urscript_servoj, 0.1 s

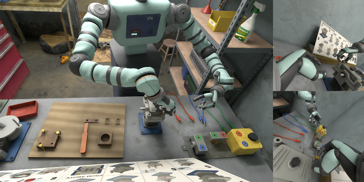R joints 70 38 -51 85 96 -75 15, 559 -44 161, -1 -1 -100, 51 86 -2, 4, tips 15 27 90, 15 50 92, 5 37 62. L joints 33 43 -24 85 130 -50 24, 541 136 157, -20 -95 -26, -98 21 0, 12, tips 13 -22 104, 13 -56 105, 5 -37 62. Torso joints 259. Base. Camera 871 -293 678, -65 24 -72, 29 96 6
servoj([1.2138, 0.6714, -0.8943, 1.4892, 1.6769, -1.3147, 0.2701]) # right
rq_move(243) # right
set_thumb([0.015, 0.027, 0.090]) # right
set_index([0.015, 0.050, 0.092]) # right
set_middle([0.005, 0.037, 0.062]) # right
servoj([0.5832, 0.7559, -0.4240, 1.4875, 2.2757, -0.8783, 0.4155]) # left
rq_move(218) # left
set_thumb([0.013, -0.022, 0.104]) # left
set_index([0.013, -0.056, 0.105]) # left
set_middle([0.005, -0.037, 0.062]) # left
set_torso([0.259])
set_base([0.000, 0.000, 0.0000])

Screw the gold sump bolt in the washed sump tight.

servoj([1.2300, 0.6885, -0.9730, 1.6561, 1.3322, -1.4126, 1.0425]) # right
rq_move(255) # right
set_thumb([0.016, 0.035, 0.086]) # right
set_index([0.017, 0.040, 0.086]) # right
set_middle([0.005, 0.037, 0.059]) # right
servoj([0.5845, 0.7569, -0.4244, 1.4887, 2.2746, -0.8772, 0.4175]) # left
rq_move(217) # left
set_index([0.012, -0.056, 0.105]) # left
set_middle([0.005, -0.037, 0.063]) # left
set_base([0.000, 0.000, -0.0001])
